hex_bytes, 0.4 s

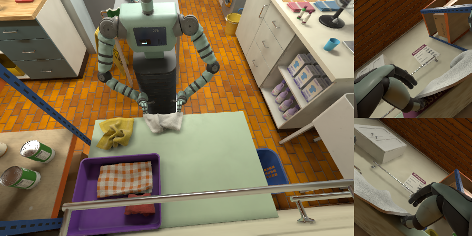R -184 868 535, 28 12 -95, 1 -99 -12, 31, tips 13 19 104, 17 61 105, 4 64 105. L 19 870 549, -13 13 -98, 0 99 14, 32, tips 13 -17 104, 17 -61 105, 4 -63 105. Base. Camera 1716, 1 86 50, 100 -1 0

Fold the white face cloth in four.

80082C80285D7FC7F6ACB7FF8337FA7FA7D77FC8007B88007FD7CB8047C17FA800AF88007E38077FF81D8068008297FA800800800
